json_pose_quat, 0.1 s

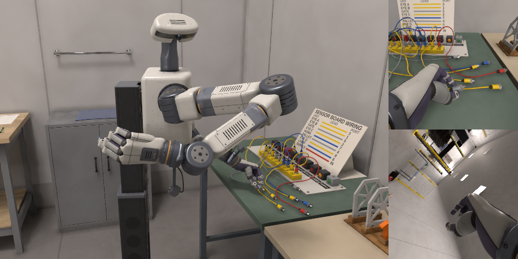R -99 -525 453, -76 60 25, -60 -79 8, 12, tips 15 28 125, 15 66 125, 6 44 74, -10 40 66, -22 39 59. L 434 19 45, 32 -48 -81, -84 -54 -2, 2, tips 15 -35 124, 16 -60 125, 7 -44 65, -10 -41 58, -22 -40 53. Base. Camera 58 -1311 710, 6 96 -29, 100 -7 0
{"right": {"position": [-0.099, -0.525, 0.453], "rotation": [0.229, -0.569, 0.224, 0.757], "gripper": 0.012, "thumb": [0.015, 0.028, 0.125], "index": [0.015, 0.066, 0.125], "middle": [0.006, 0.044, 0.074], "ring": [-0.010, 0.040, 0.066], "little": [-0.022, 0.039, 0.059]}, "left": {"position": [0.434, 0.019, 0.045], "rotation": [0.139, 0.834, -0.461, 0.272], "gripper": 0.002, "thumb": [0.015, -0.035, 0.124], "index": [0.016, -0.060, 0.125], "middle": [0.007, -0.044, 0.065], "ring": [-0.010, -0.041, 0.058], "little": [-0.022, -0.040, 0.053]}, "base": [0.000, 0.000, 0.000]}

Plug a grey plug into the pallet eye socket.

{"right": {"little": [-0.021, 0.039, 0.059]}, "left": {"position": [0.448, 0.024, 0.085], "rotation": [0.094, 0.826, -0.502, 0.236], "gripper": 0.000, "thumb": [0.016, -0.042, 0.122], "index": [0.017, -0.053, 0.123], "middle": [0.007, -0.045, 0.063], "ring": [-0.010, -0.042, 0.057], "little": [-0.021, -0.041, 0.052]}}
